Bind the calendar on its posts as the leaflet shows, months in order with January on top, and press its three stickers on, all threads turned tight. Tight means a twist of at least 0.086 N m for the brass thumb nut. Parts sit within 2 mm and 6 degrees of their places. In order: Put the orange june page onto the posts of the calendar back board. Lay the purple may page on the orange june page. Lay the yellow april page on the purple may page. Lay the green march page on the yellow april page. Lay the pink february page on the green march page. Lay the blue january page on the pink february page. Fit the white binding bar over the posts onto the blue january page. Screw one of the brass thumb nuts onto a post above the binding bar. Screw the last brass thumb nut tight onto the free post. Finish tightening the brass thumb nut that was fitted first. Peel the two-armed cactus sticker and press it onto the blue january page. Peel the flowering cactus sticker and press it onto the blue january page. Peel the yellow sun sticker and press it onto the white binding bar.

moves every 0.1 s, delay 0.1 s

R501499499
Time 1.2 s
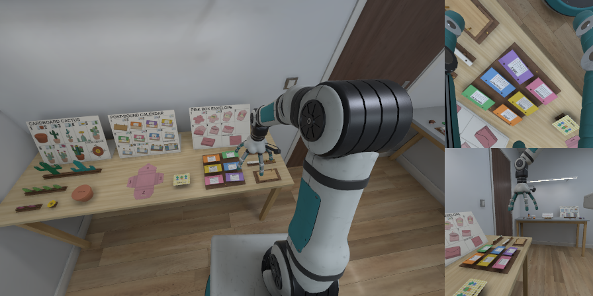C549 R537664377500600500400500497158t500410647i585472647m553573647r447573647l415472647e544538297

B504498503
B513494511
B526488521
B535484528
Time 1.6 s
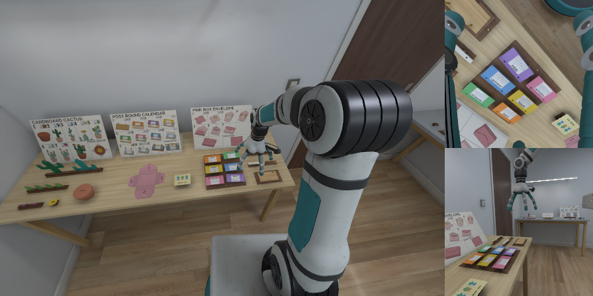C549 R537663378500600500400500497158t500410647i585472647m553573647r447573647l415472647e544538297

B539482531
B537483529
B529486524
B517492515
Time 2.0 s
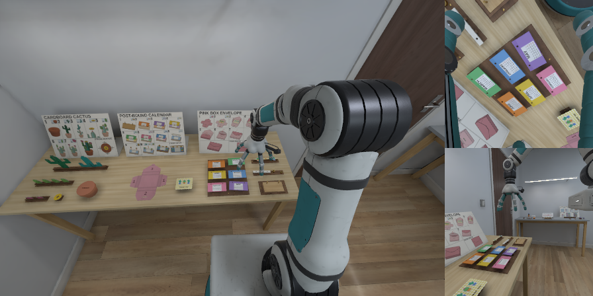C549 R537664377500600500400500497158t500410647i585472647m553573647r447573647l415472647e543538295

hold
hold
hold
hold
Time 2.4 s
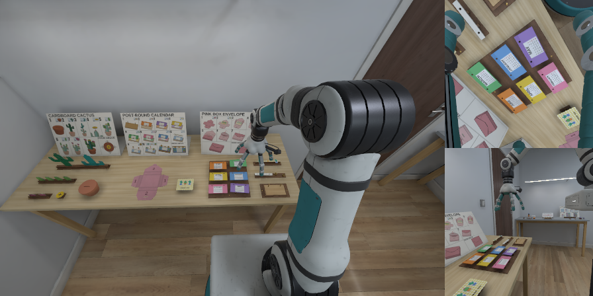C549 R537663377500600500400500497158t500410647i585472647m553573647r447573647l415472647e544538297

hold
hold
hold
hold
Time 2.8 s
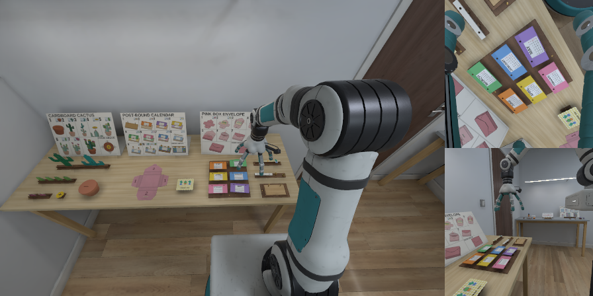C549 R537664377500600500400500497158t500410647i585472647m553573647r447573647l415472647e544538297

Ri501500499l499500499
Ri508498496l492498496
Ri516495491l484495491
Ri520493489l480493489
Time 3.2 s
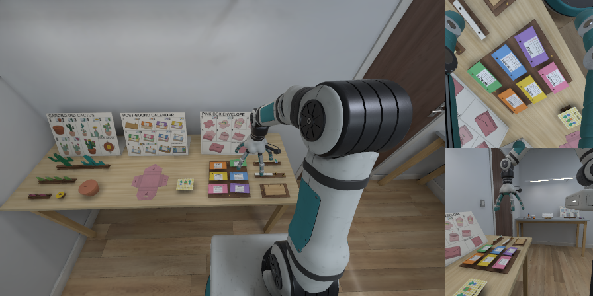C549 R537664377500600500400500497158t500410647i589471645m553573647r447573647l411471645e544538297

Ri518494488l482494488
Ri514495489l486495489
Ri506498494l494498494
Ri504499497l496499497
Ri504499496l496499496
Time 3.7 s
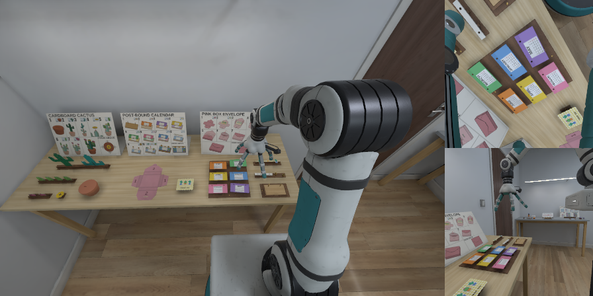C549 R537664377500600500400500497158t500410647i608465633m553573647r447573647l392465633e544538297

R498502502500503500500t500503500i504499496m498498500r502498500l496499496
R492508507500510500500t500507500i503499497m496495500r504495500l497499497
R485514513500518500500t500509500m495492500r505492500
R479519517500525500500t500510500m494491500r506491500
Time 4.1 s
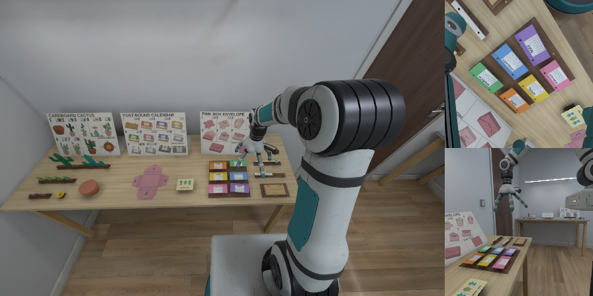C549 R535665379500600500400500504158t500413647i612464630m551570647r449570647l388464630e543539300

R476522520501528500500t500509500m494491500r506491500
R474524522501530500500t500507500m493491500r507491500
R474524522501531501500t500505500m494491500r506491500
R475524522501531501500t500505500m493491500r507491500
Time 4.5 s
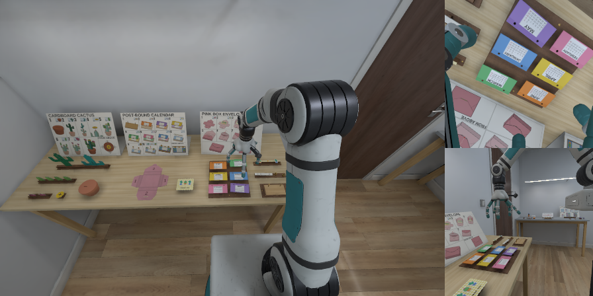C549 R525675387501600499410501543132t500425647i613463629m543560647r457560647l387463629e538546311

R475524522501530501500t500506500m494491500r507491500
R474524521500531501500t500507500m493491500r507491500
R474524521500531500500t500508500m493491500r507491500
R474524522501531500500t500509500m493491500r507491500
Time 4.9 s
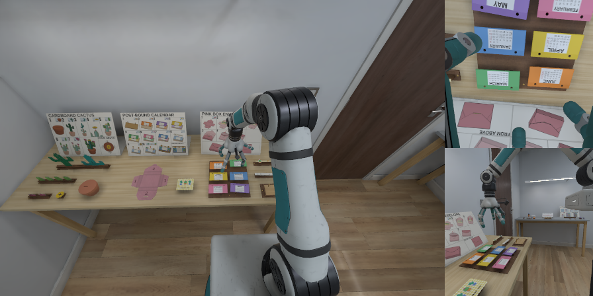C549 R514686397500600499438501578110t500432647i613463629m536549647r465549647l387463629e532556322

R474524522501530500500t500509500m494491500r506491500
R475524522501531501500t500509500m497496500r503496500
R476527521501527501500t500508500m497496500r502496500
R477532519501518500500t500509500
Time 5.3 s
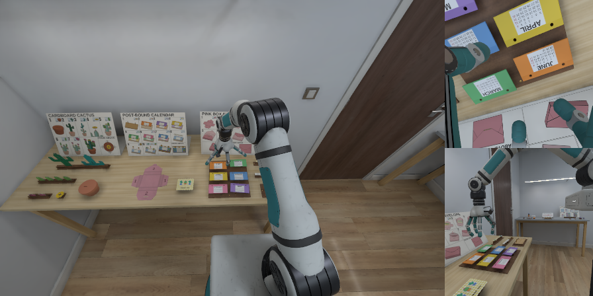C549 R502697407500600499480501598087t500443647i613463629m529540647r471540647l387463629e525569332

R482537515501509500500t500505500
R489538509t500505500
R496535504t500505499i499500501m497497499r503497499l501500501
R499527501t500503500i499500500m500500499r501500500l501500500
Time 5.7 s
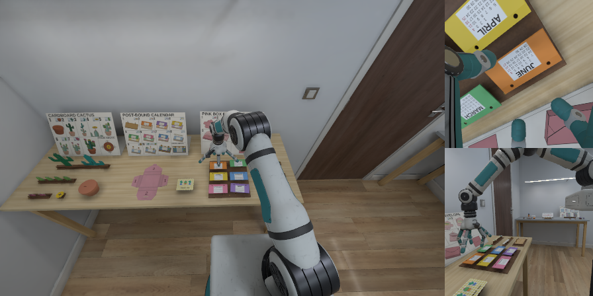C549 R494712413501600499497501600079t500451647i613463629m527538647r472538647l387463629e520584339

R501517499i499500500l501500500
R501507499i501500500m501501500r499501500l499500500
hold
hold
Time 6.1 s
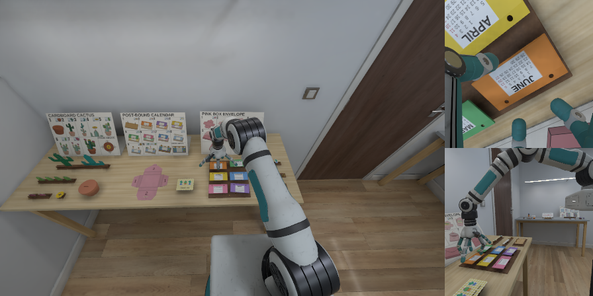C549 R494721414500600500497500600076t500454647i612464629m527537646r473537647l388464629e519591341

hold
hold
R501498498
R502497498
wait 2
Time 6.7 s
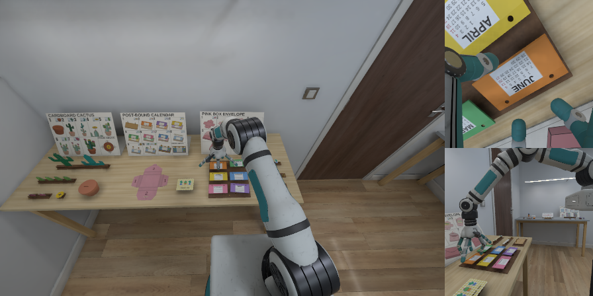C549 R494720414500600500497500600077t500453647i613463629m527537646r473537647l387463629e519590341

hold
R500509499
R499518500
R499520500
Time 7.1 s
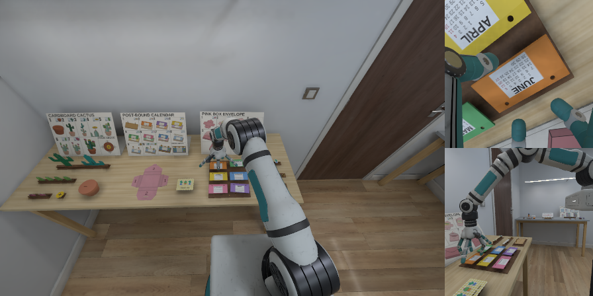C549 R494723414500600500497500600077t500454647i613463629m527537646r473537647l387463629e519591342

R500515500500500501500
R501508498
hold
hold
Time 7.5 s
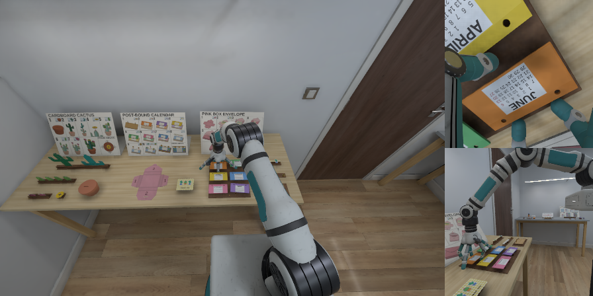C549 R493729414500600500497500600077t500454647i613463629m527537646r473537647l387463629e519597343

Rt500503500m499499500r501499500
Rt500506500m497496500r503496500
hold
Rt500506500m498496500r503496500
Rt500505500m498496500r503496500
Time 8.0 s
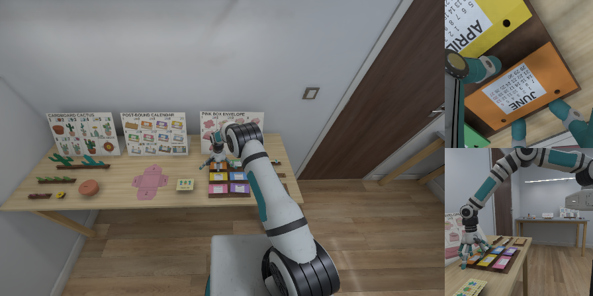C549 R493729414500600500497500600069t500458647i613463629m525535646r475535647l387463629e519596343

Rm498496500r503496500
Rt500502499m499500500r500499500
Rt500505498i498500502m498498499r502497499l502500502
Rt500509497i495502505m497496498r503495498l505502505
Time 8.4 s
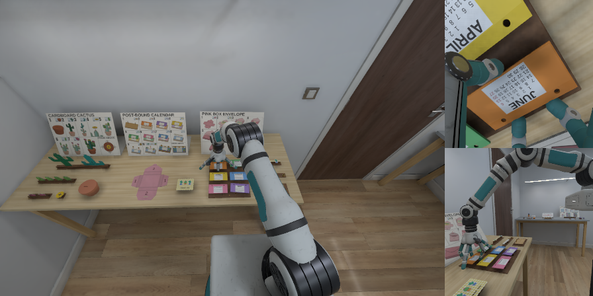C549 R493729414500600500497500600064t500461647i613463629m524533647r476533647l387463629e518596343

Ri494502505m497494498r504494498l506502505
R500497499i494502505r504494498l506502505
R501490499t500508498i494502505l506502505
R503481499i494502505l506502505
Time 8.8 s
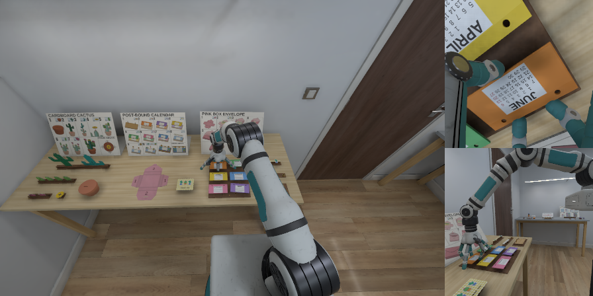C549 R493728414500600500497500600062t500463647i607465634m523532646r477532646l393465634e518596343

R513475494i494502505l506502505
R524475488i494502504r502493498l506502504
R537483482
R545492478
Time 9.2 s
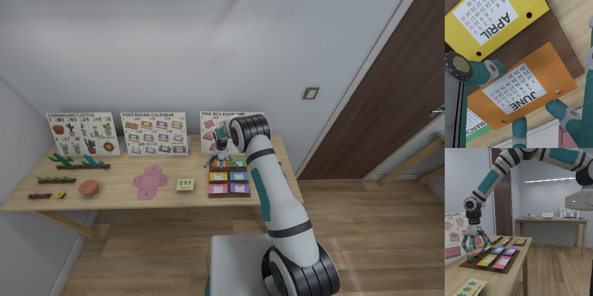C549 R500719411499600500497500600062t500463647i600468640m523532646r477532646l400468640e522587341

R548498476t500508497i496501502m498494498l504501502
R548499476i495501503l505501503
R549499475
R549499475i496501502m498494499l504501502
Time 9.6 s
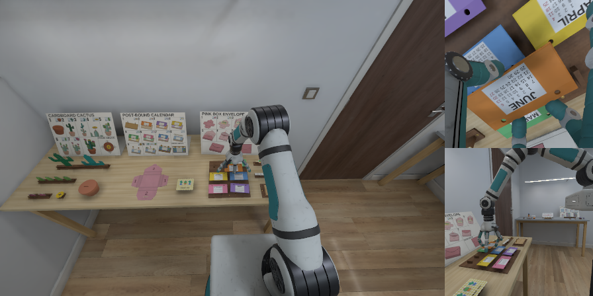C549 R520718401499600500497500600061t500462647i595469642m523532646r477532646l405469642e531577338

R548499476
R548499476
R549499476i498501501l502501501
R549499476
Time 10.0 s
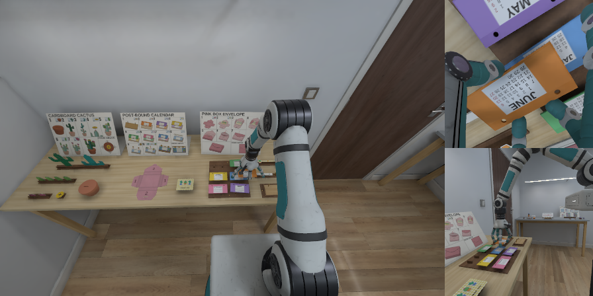C549 R541718391499600500497500600061t500462647i592470644m523532646r477532646l408470644e542570336

R548499476
R548499476i498501501l502501501
R548500476
R547500477
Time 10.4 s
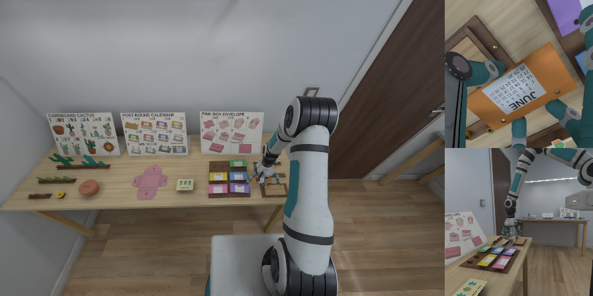C549 R561718381499600500497500600061t500462647i590471645m523532646r477532646l410471645e554566333

R542501479
R535503482
R523508488
R512511493m499493498r502493498
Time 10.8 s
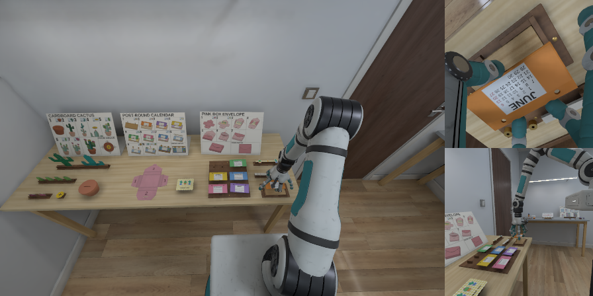C549 R578719373499600500497500600061t500462647i590471645m523532646r477532646l410471645e565565330

R504507497
hold
hold
hold
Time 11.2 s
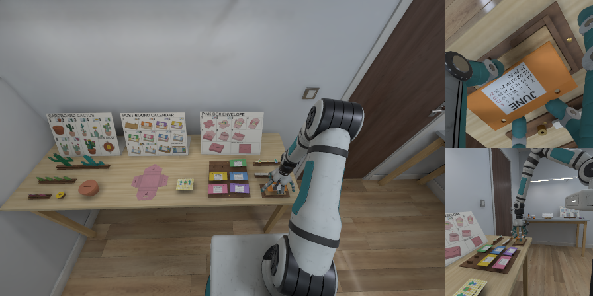C549 R580722372499600500497500600061t500462647i590471645m523531646r477532646l410471645e567567331

hold
R500500500
R499500500
hold
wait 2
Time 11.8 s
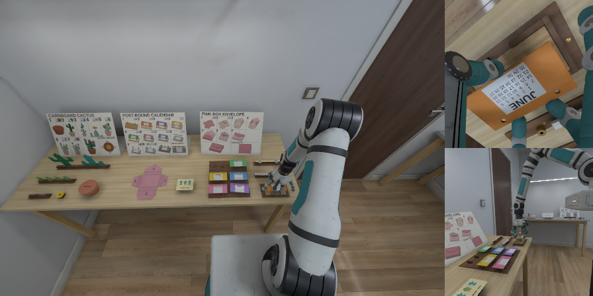C549 R579722372500600500497500600061t500462647i590471645m523531646r477532646l410471645e567567331

R500500498501501499500
R499500497
hold
R500500499m498494499r501493499
R500501499
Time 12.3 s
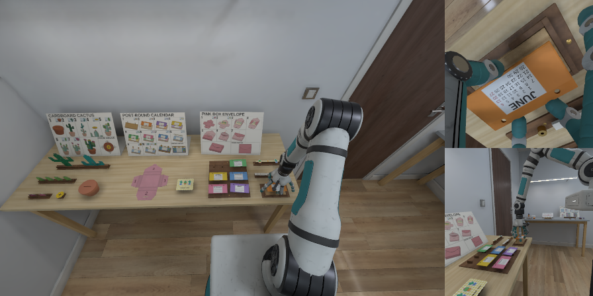C549 R579722372500600500498500600061t500462647i590471645m523531646r477532646l410471645e567567331

R500502499
R500502499
R500502499
hold
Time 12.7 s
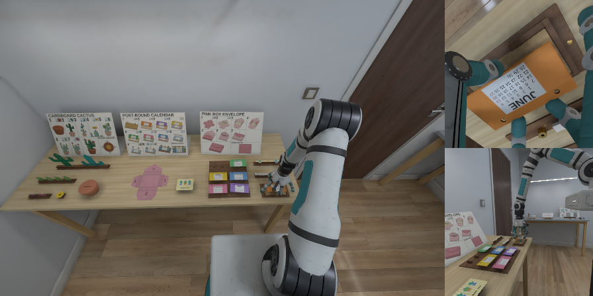C549 R579723372500600500498500600061t500462647i590471645m523532646r477531647l410471645e567568331

hold
hold
R501500499
hold
R501501499
